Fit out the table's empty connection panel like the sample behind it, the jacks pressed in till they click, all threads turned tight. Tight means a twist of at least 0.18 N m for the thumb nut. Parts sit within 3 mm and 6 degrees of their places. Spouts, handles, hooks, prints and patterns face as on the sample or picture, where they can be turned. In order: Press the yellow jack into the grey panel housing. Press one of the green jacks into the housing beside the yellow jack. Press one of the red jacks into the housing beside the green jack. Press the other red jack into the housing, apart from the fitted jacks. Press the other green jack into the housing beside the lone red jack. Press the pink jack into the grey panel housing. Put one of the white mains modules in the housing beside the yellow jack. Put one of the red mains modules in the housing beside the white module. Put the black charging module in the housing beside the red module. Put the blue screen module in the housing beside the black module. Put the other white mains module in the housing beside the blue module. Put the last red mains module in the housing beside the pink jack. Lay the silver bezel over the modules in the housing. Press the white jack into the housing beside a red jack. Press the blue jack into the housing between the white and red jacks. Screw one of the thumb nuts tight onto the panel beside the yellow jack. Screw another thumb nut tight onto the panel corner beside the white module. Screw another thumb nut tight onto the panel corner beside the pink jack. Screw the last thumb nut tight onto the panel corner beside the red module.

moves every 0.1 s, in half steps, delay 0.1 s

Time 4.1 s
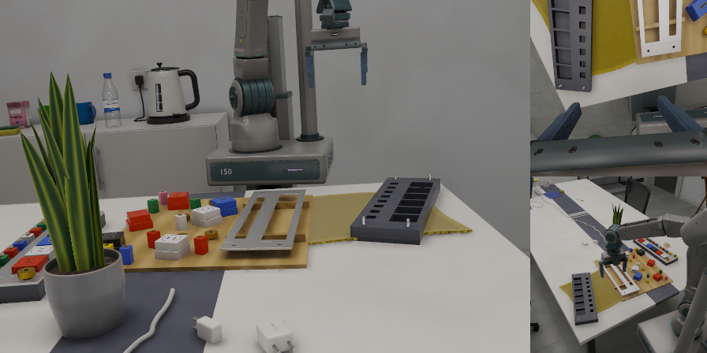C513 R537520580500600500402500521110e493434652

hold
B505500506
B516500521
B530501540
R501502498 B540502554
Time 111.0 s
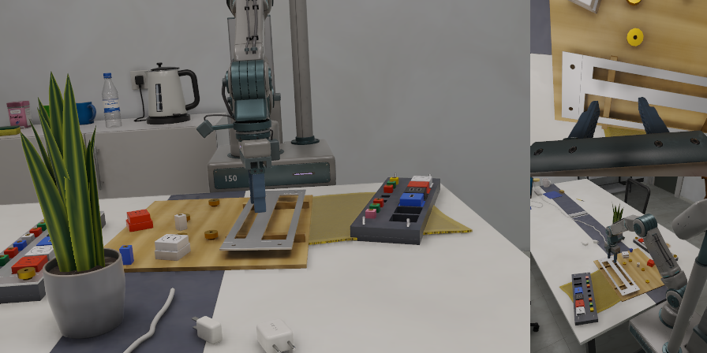C513 R484568502499600500491500600055e490465578

R394506466500536500500
R398512465500536500500
R403518467500534500500
R413520471498532501500
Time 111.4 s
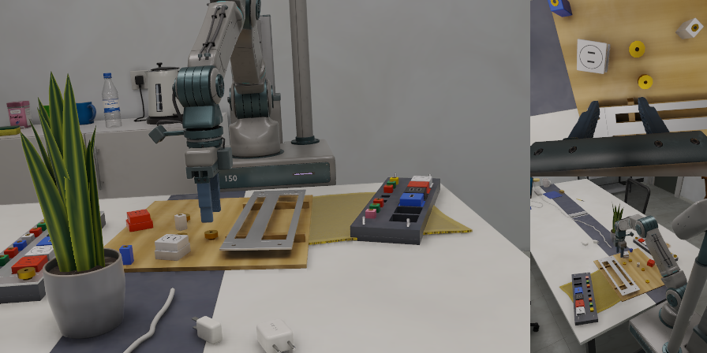C513 R463569495500600500517500599055e481472572

R429516479498526501500
R451512483500518500500
R474508491
hold
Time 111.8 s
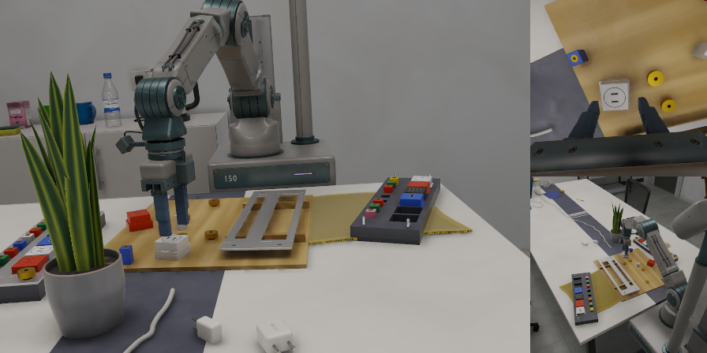C513 R449572490500600500535500594055e474480567

R500500500498500501500
hold
hold
R500514500
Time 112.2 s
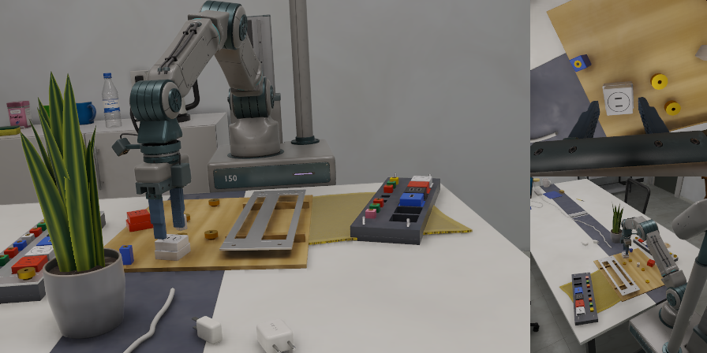C513 R448573490500600500536500593055e474481567

R500526500
R502530499
R500520500500502500500
R500510500
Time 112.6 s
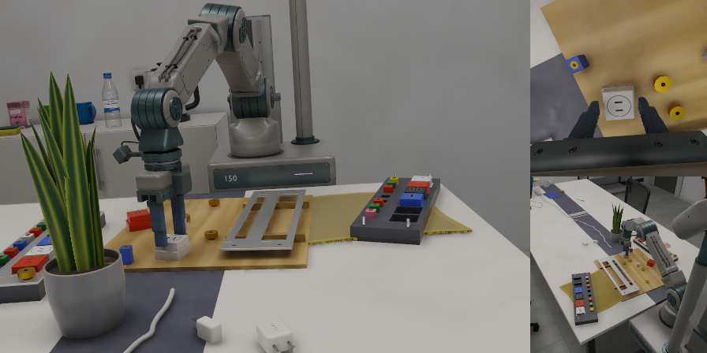C513 R448577490500600500536500593055e474483566

hold
hold
R500500500500500500460
R500500500500500500460
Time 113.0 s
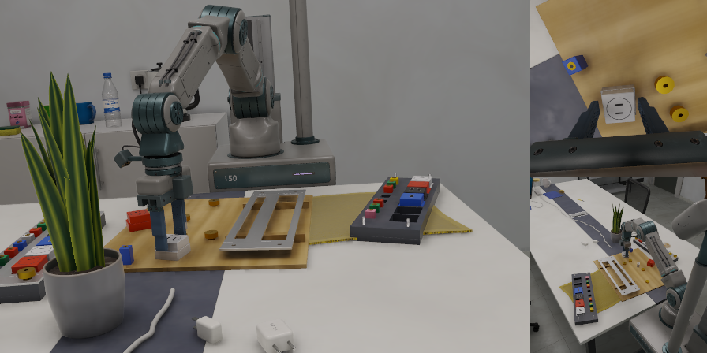C513 R448578490500600500536500593055e474483566

R500500500500500500460
R500500500500500500490
R500500500500500500490
R500500500500500500490
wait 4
R500464500
R507430502500496500500
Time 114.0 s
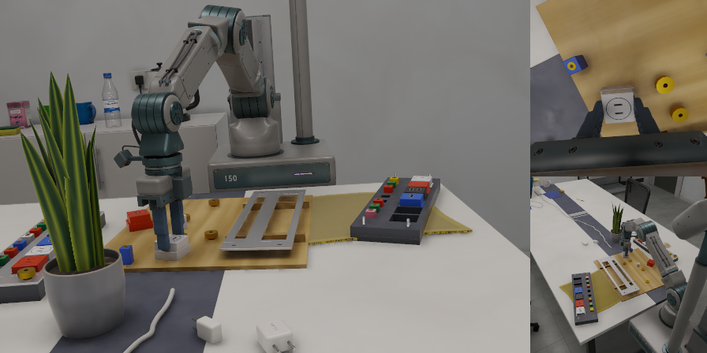C513 R448578489500600500536500593041e474483566

R536418510500484500500
R572440519500470500500
R598466524501462502500
R607484525500460500500
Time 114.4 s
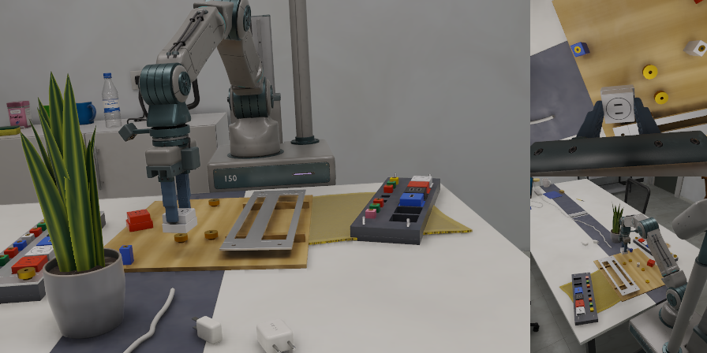C513 R454565491500600500526500596041e477475570

R610498527502460499500
R610500527502460499500
R612500528500460500500
R610498529500460500500
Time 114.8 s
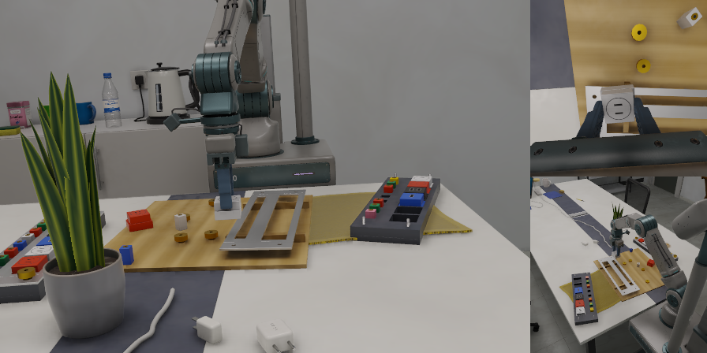C513 R477563497500600500498500600041e487467576

R610500529500462500500
R610500527500462500500
R612500526502460499500e531490514
R610498527502460499500
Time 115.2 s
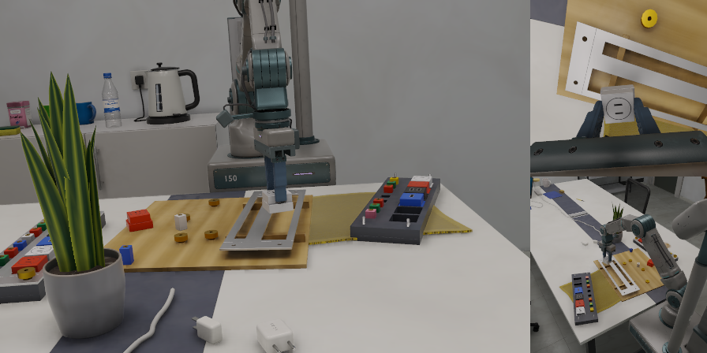C513 R499563502499600499471500596041e496463580

R610500527499462498500
R610500527499462498500
R612500526500460500500
R610502527500460500500
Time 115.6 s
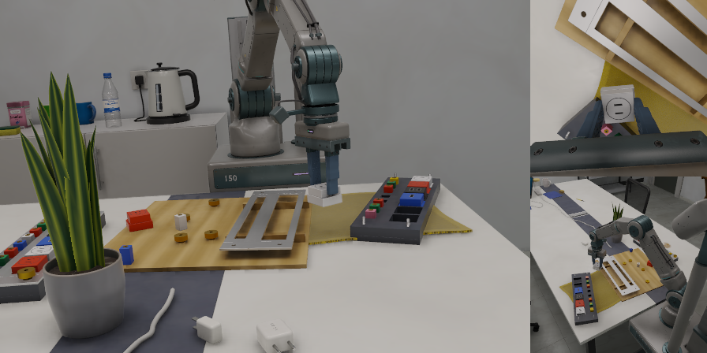C513 R522563508500600500446500584041e502462583

R612504528500460500500
R608506527500462500500
R603510527500460500500
R594512523500460500500
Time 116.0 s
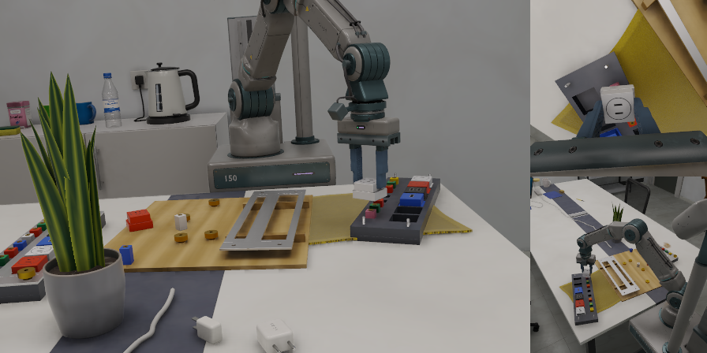C513 R544564513500600500424500566041e511464584

R574510518499460498500
R551508512499464498500
R527506507500478500500
R511502501500492500500
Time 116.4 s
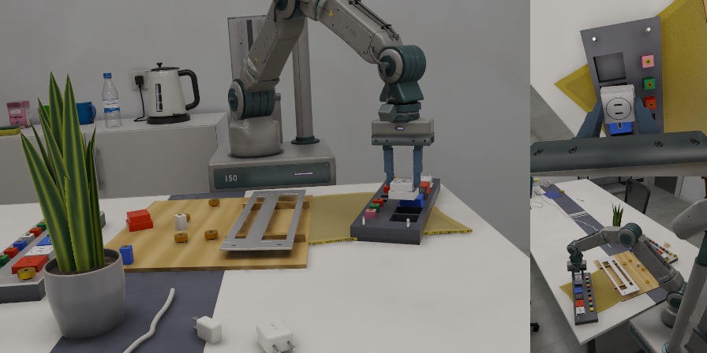C513 R560566517500600500409500542041e517467583

hold
hold
hold
hold
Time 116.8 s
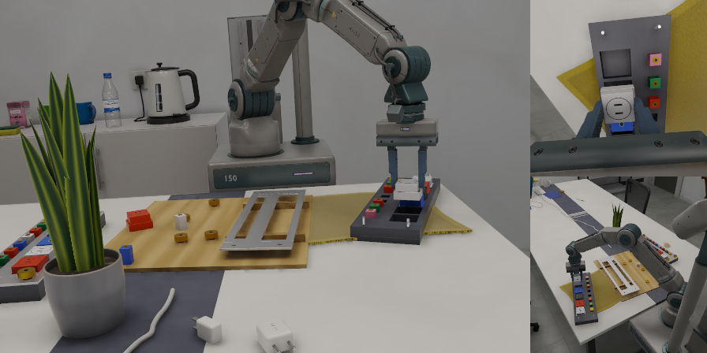C513 R561567518500600500408500539041e518468583

R498514501
R498528501
R498532501502500499500
R500524500
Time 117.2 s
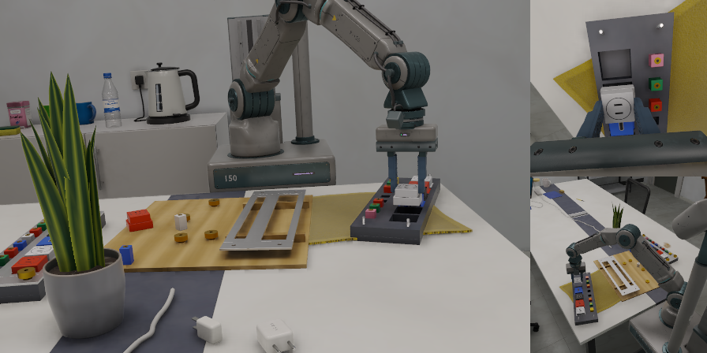C513 R561570518500600500408500539041e518469582

R500518500
R500518500
R500518500
R498518501
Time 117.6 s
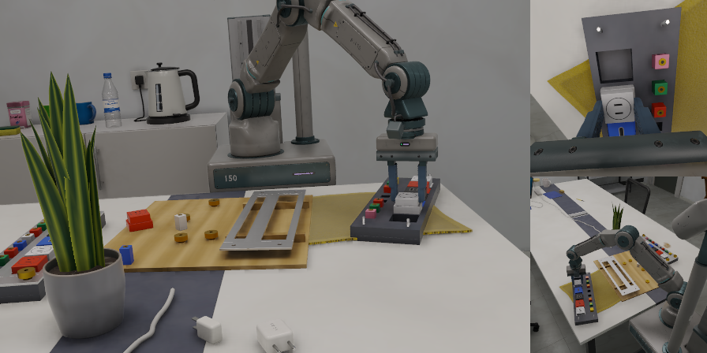C513 R561574518500600500408500539041e519471581

R500518500
R500516500
hold
hold
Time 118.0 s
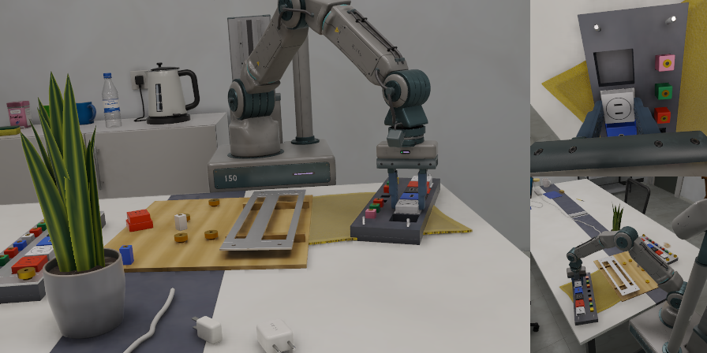C513 R561577518500600500408500539041e519473580

R498502501500500500510
hold
hold
hold
